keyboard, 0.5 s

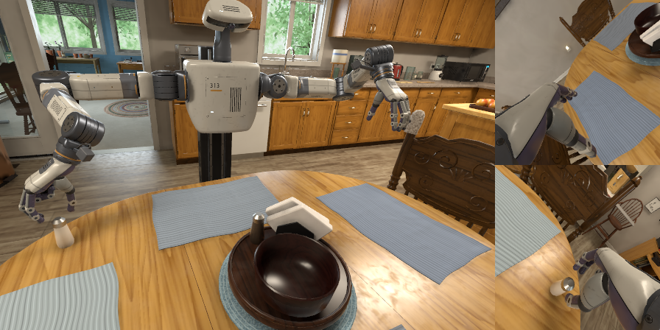R -466 406 516, 0 100 0, -76 0 -64, 48, tips 15 15 124, 24 78 125, 6 78 125, -10 40 67, -22 39 59. L 462 208 810, 0 100 0, -31 0 95, 96, tips 15 12 123, 21 -106 124, 4 -106 125, -13 -107 122, -28 -104 102. Base. Camera 512, 2 43 90, 100 -5 0

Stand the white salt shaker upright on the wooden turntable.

R> f24 x7 thumb 0 1 0 index 0 -3 0 middle 0 -4 0 ring 0 0 -1
